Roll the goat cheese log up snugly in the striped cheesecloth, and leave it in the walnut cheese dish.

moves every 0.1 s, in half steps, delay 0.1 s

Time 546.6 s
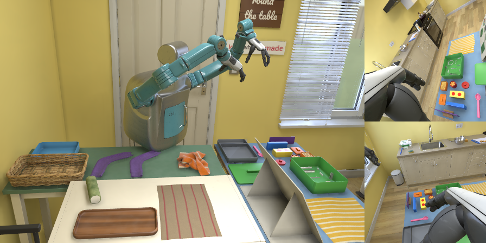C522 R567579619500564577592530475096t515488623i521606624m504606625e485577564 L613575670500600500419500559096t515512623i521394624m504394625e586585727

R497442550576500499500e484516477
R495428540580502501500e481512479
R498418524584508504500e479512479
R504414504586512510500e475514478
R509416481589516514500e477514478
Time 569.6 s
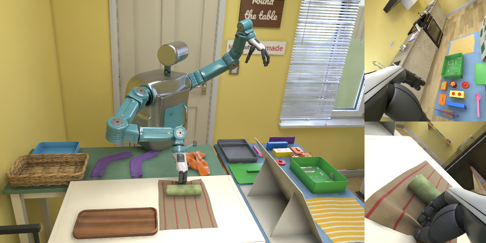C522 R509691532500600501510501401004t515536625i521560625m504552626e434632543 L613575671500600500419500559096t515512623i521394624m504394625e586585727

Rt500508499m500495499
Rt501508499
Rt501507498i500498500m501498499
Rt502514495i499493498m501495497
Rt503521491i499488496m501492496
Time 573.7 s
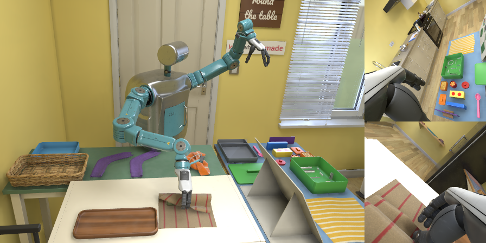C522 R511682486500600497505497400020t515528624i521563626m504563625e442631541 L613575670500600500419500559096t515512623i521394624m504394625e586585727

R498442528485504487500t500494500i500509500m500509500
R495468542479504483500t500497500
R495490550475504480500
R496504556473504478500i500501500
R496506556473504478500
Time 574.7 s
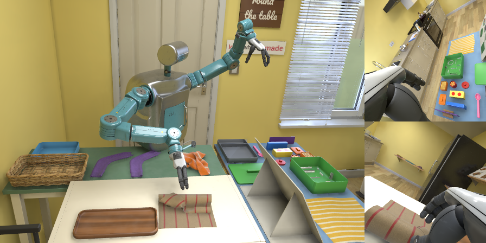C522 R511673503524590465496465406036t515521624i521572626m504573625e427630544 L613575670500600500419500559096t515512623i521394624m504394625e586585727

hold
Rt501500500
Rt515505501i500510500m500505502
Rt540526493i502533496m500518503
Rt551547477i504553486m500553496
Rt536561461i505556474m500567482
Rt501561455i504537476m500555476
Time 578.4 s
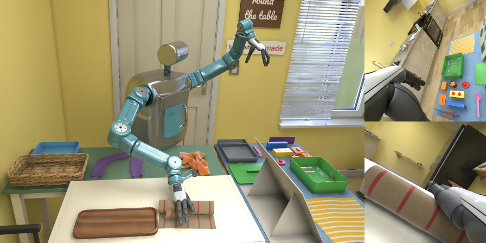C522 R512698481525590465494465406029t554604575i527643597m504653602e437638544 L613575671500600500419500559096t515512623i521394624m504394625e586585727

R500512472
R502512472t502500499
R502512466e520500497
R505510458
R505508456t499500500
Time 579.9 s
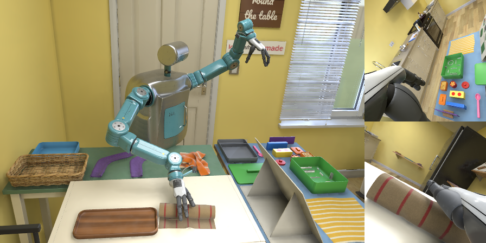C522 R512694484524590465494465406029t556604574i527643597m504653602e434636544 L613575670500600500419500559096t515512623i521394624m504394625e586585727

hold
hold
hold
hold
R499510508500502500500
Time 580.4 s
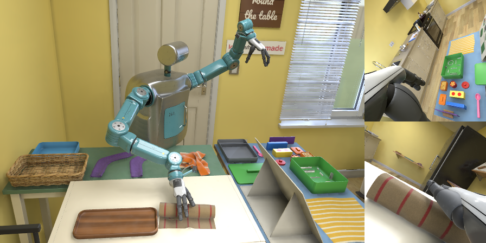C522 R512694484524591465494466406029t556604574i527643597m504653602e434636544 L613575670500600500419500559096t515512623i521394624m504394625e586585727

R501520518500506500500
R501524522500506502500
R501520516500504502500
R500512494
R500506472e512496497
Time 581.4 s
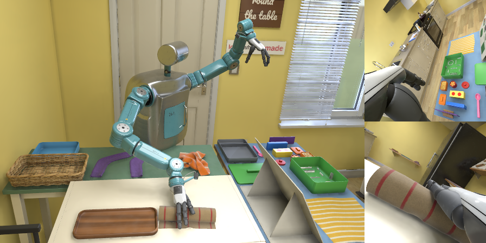C522 R512698477522591464491465407028t555604574i527643597m504653602e440638543 L613575670500600500419500559096t515512623i521394624m504394625e586585727

R502502444
R502504442
R502508442
R502510448
R503504458
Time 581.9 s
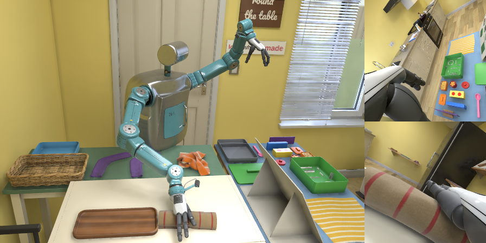C522 R512698462523591464490466407029t555604575i527643597m504653602e448640543 L613575670500600500419500559096t515512623i521394624m504394625e586585727

R502482476t500500499
R503458492500500502500
R500436504504500506500
R501428514509498511500e485456489
R502434524515496515500
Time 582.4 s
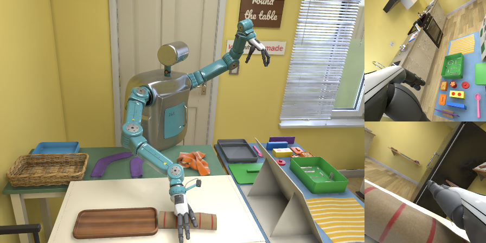C522 R512691457521592466491467406029t555604575i527643597m504653602e450637542 L613575670500600500419500559096t515512623i521394624m504394625e586585727

R502444528521496519500
R502450530523496522500
R502452530523494522500
R502460526517494519500
R503472518513496515500
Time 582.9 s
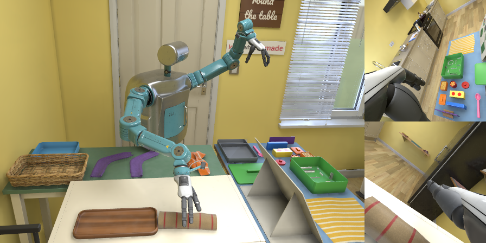C522 R512676464506598482499482402029t555604574i527643597m504653602e450628541 L613575670500600500419500559096t515512623i521394624m504394625e586585727

R503486510
hold
hold
R498500500500500500500
hold
Rt504499501i499499502
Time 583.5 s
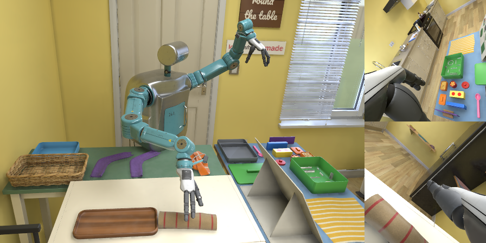C522 R512672467500599488502488401029t555604574i527643597m504653602e452626540 L613575670500600500419500559096t515512623i521394624m504394625e586585727

Rt519481511i498491510m500494506
Rt521453530i496479519m500482515
Rt500425543i495471522m500467520
Rt457410539i496472517m500467516
Rt445429521m500472508
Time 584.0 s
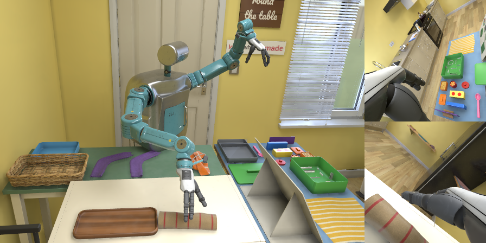C522 R512672467500599488502488401061t572546612i522619618m504627620e452626540 L613575670500600500419500559096t515512623i521394624m504394625e586585727

Rm500485503
Rt481481497
Rt493491498
Rt493496499
hold
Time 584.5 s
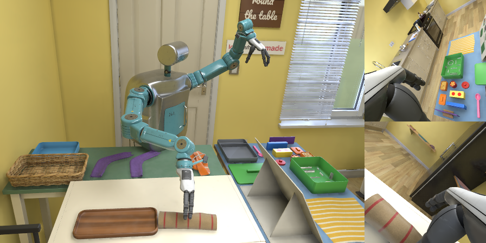C522 R512672467500599488502488401096t520488623i521606624m504607625e452626540 L613575670500600500419500559096t515512623i521394624m504394625e586585727

Ri500498501m500499500
R500512500t499506501i500490501m500494500
R500534502502502500500t500511501i500491501m500488500
R500550502504502500500t500508501i500494500m500488500
R500556502504504500500t500506500i500495500m500495500
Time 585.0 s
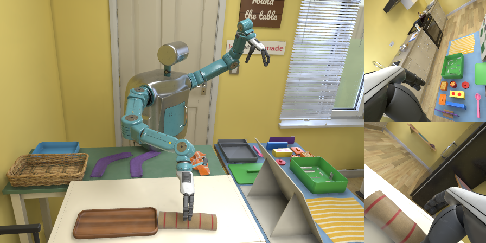C522 R512677468500599489501489401086t516496624i521597625m504598625e452627541 L613575670500600500419500559096t515512623i521394624m504394625e586585727

R500552502504504500500t499502500i500498500
R500550502504504500500t500507501i500495501m500499500
R500534502t500502500i500498500m500498500
R500516502t500506500i500496500
Rt500510500i500493500m500496500
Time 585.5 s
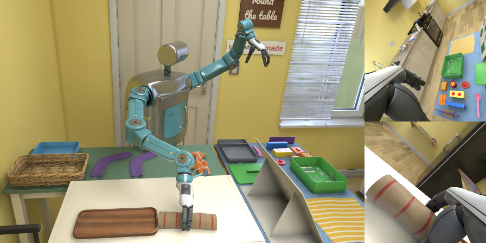C522 R512688468499600492499492400075t515502625i521591626m504593625e455632541 L613575670500600500419500559096t515512623i521394624m504394625e586585727

Rt500499500i501500500m500499500
Rt500502500i500496500m500495500
Rt500505500i500492500m500490500
Rt500509500i500489500m500488500
Rt500510500i500489500m500488500
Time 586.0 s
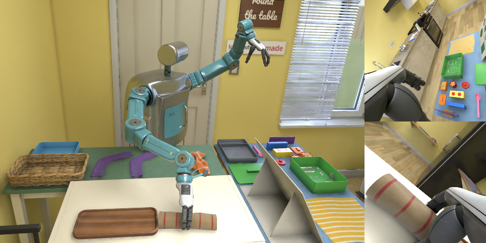C522 R512688468499600492499492400059t515509625i521583626m504585625e455632541 L613575670500600500419500559096t515512623i521394624m504394625e586585727

Rt500509500i500488500m500488500
Rt500509500i500487500m500488500
Rt500510500i500497500m500488500
R500502500t500506499i500495499m500497499
Rt501515497i500489497m500494497
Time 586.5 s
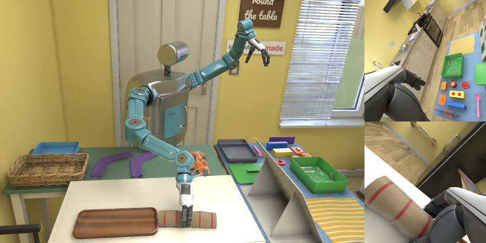C522 R512688468500600492499492400044t515514626i521573626m504573627e455632541 L613575670500600500419500559096t515512623i521394624m504394625e586585727

Rt501522495i499484496m500491496
hold
Rm500492498
hold
hold
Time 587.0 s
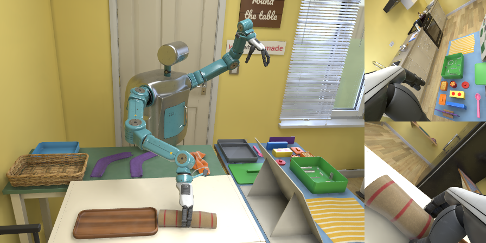C522 R512688468500600492499492400043t515514624i521572626m504573626e455632541 L613575670500600500419500559096t515512623i521394624m504394625e586585727

hold
R500474500e496482498
R496444500
R480422497
R458422493500498500500
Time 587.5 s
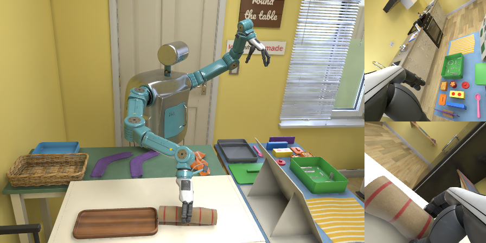C522 R511679468499600492499492400044t515514624i521572626m504573626e452627541 L613575670500600500419500559096t515512623i521394624m504394625e586585727

R431446489500494500500
R409476484500494498500t501523496
R399496481500494500500
R397500481500494500500
R397498481500492500500
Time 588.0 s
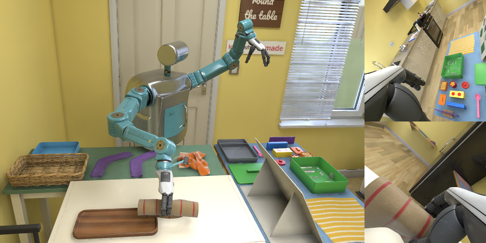C522 R491673464500600492503492400044t516514624i521572626m504573626e437625541 L613575670500600500419500559096t515512623i521394624m504394625e586585727

R397500481502492500500
R397500481502494500500
R399500481500494500500
R399500481500494500500
R403504483500496500500
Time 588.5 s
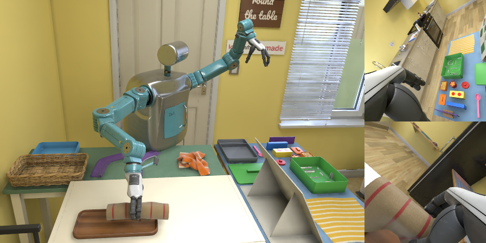C522 R464673459500600492510492401044t516514624i521572626m504573626e420622546 L613575670500600500419500559096t515512623i521394624m504394625e586585727

R421506487
R443508490
R470504494
hold
R498498500
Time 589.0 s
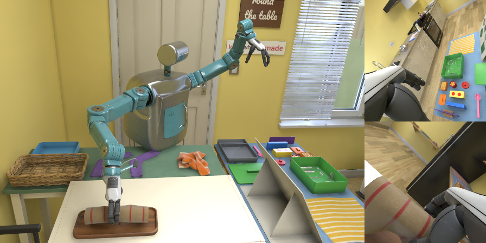C522 R449675456501600492511492401044t516514624i521572626m504573626e413621549 L613575670500600500419500559096t515512623i521394624m504394625e586585727

R498498500500500500500
hold
hold
R502498502
hold
R502510502
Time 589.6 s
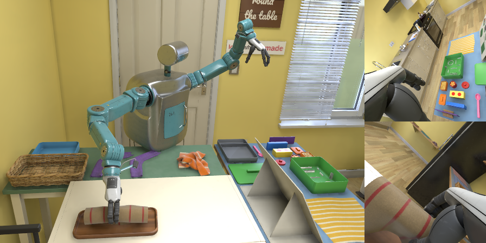C522 R449675456501600492511492401044t516514624i521572626m504573626e413621549 L613575670500600500419500559096t515512623i521394624m504394625e586585727

R502528506
R501534512
R499530520
R496524526
R496520530
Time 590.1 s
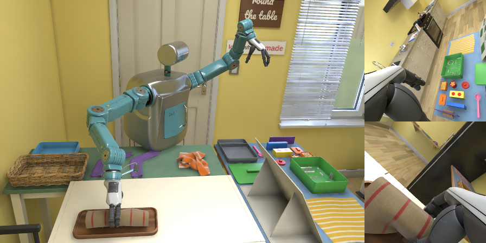C522 R449681459500600492511492401044t516514624i521572626m504573626e412621550 L613575670500600500419500559096t515512623i521394624m504394625e586585727

R498516530
R498514528502500498500
R496512526
R498510524
R499506518t500519497i500490498m500494498
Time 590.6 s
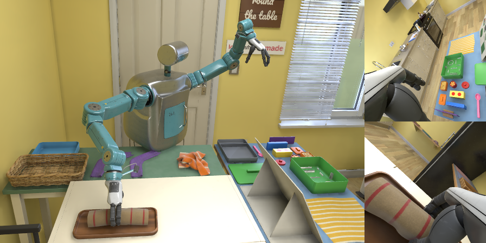C522 R448686466501600492511492401043t516514624i521572626m504573626e407619553 L613575670500600500419500559096t515512623i521394624m504394625e586585727

Rt500506500i500502500m500504499
Rt500494500i500513500m500512499
Rt500490500i500515500m500513500
R500500500t500489500i500513500m500511500
Rt500494500i500505500
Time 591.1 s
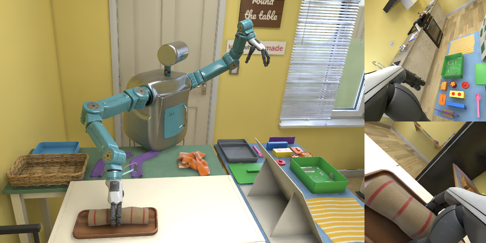C522 R448687468501600492511492401058t515511625i521583626m504584625e405619554 L613575670500600500419500559096t515512623i521394624m504394625e586585727

Rt500498500m500502500
hold
hold
R500472500t500496500i500505500m500504500
R500444500
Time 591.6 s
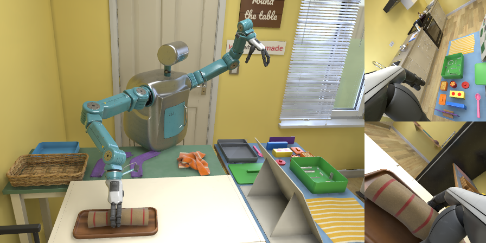C522 R448687468501600493511492401069t515505624i521589626m504589625e405619554 L613575670500600500419500559096t515512623i521394624m504394625e586585727

R498426506e481494511
R497422514t500497500i500503500m501503500
R498422534t500493500i500506500m501507500
R494428556
R491440578m500504500
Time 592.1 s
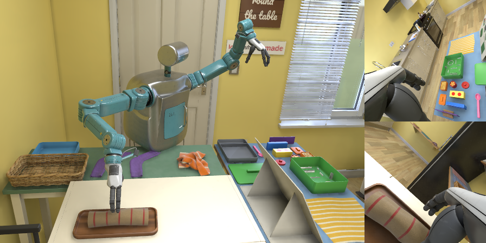C522 R448669471501600492511492401082t515498625i521596626m504595626e400616558 L613575670500600500419500559096t515512623i521394624m504394625e586585727

R490450588e450486551
R492454592e452488555
R490458588
R491466574
R494474554
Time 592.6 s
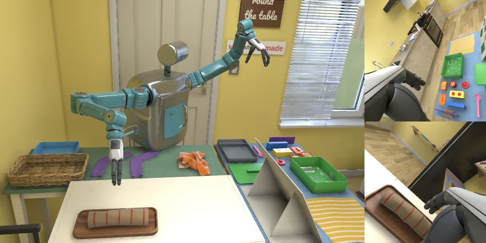C522 R445655493501600492511492401090t515494625i521599626m504599626e388611571 L613575670500600500419500559096t515512623i521394624m504394625e586585727

R498488528
R499496510
hold
hold
hold
